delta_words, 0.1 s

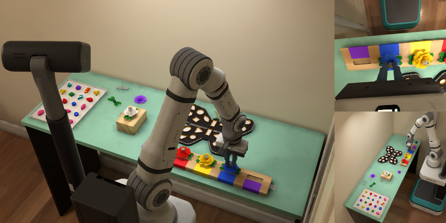R 180 1200 1051, 0 100 0, -90 0 43, 15. Base. Camera 1267, -4 66 75, 100 5 0

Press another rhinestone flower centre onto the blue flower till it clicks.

R down 8 tipaway 0 close 8 B500500500
